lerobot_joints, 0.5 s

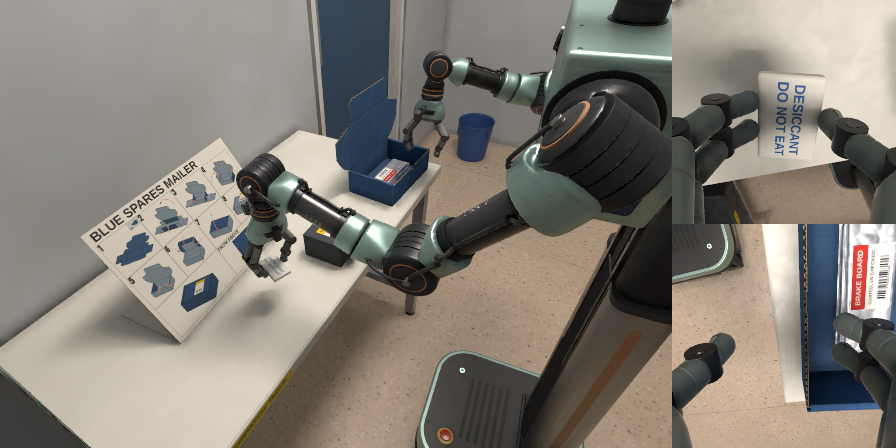R joints 1 47 115 59 -102 31, 410 -356 135, 3 17 -98, 99 -17 0, 68, tips 0 -43 145, 12 42 147, -12 42 147. L joints 32 -4 81 -5 -107 67, 590 208 113, 9 1 -100, -40 -92 -4, 40, tips 0 32 145, 12 -25 146, -12 -25 147. Torso joints 761. Base. Camera 155 699 750, 36 -67 -64, -90 -43 -6
{"right_j1.pos": 0.6, "right_j2.pos": 47.1, "right_j3.pos": 114.7, "right_j4.pos": 59.0, "right_j5.pos": -102.2, "right_j6.pos": 30.6, "right_grip.pos": 54, "right_thumb_x.pos": 0.0, "right_thumb_y.pos": -43.4, "right_thumb_z.pos": 145.1, "right_index_x.pos": 11.5, "right_index_y.pos": 41.9, "right_index_z.pos": 146.7, "right_middle_x.pos": -11.5, "right_middle_y.pos": 42.0, "right_middle_z.pos": 146.6, "left_j1.pos": 31.7, "left_j2.pos": -4.3, "left_j3.pos": 80.8, "left_j4.pos": -4.5, "left_j5.pos": -107.1, "left_j6.pos": 66.9, "left_grip.pos": 32, "left_thumb_x.pos": 0.0, "left_thumb_y.pos": 32.4, "left_thumb_z.pos": 145.2, "left_index_x.pos": 11.5, "left_index_y.pos": -24.7, "left_index_z.pos": 146.5, "left_middle_x.pos": -11.5, "left_middle_y.pos": -25.0, "left_middle_z.pos": 146.5, "t1.pos": 761.1, "forward.pos": 0.0, "left.pos": 0.0, "turn_left.pos": 0.0}

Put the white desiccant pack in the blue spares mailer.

{"right_j1.pos": 0.7, "right_j2.pos": 47.0, "right_j3.pos": 114.7, "right_j4.pos": 58.9, "right_j5.pos": -102.1, "right_j6.pos": 30.5, "right_grip.pos": 54, "right_thumb_x.pos": 0.0, "right_thumb_y.pos": -43.4, "right_thumb_z.pos": 145.1, "right_index_x.pos": 11.5, "right_index_y.pos": 41.9, "right_index_z.pos": 146.7, "right_middle_x.pos": -11.5, "right_middle_y.pos": 42.4, "right_middle_z.pos": 146.1, "left_j1.pos": 22.6, "left_j2.pos": -2.1, "left_j3.pos": 96.7, "left_j4.pos": 0.4, "left_j5.pos": -108.7, "left_j6.pos": 48.5, "left_grip.pos": 20, "left_thumb_x.pos": 0.0, "left_thumb_y.pos": 20.4, "left_thumb_z.pos": 142.4, "left_index_x.pos": 11.5, "left_index_y.pos": -16.4, "left_index_z.pos": 144.5, "left_middle_x.pos": -11.5, "left_middle_y.pos": -16.7, "left_middle_z.pos": 144.5, "t1.pos": 761.1, "forward.pos": 0.1, "left.pos": 0.0, "turn_left.pos": 0.0}
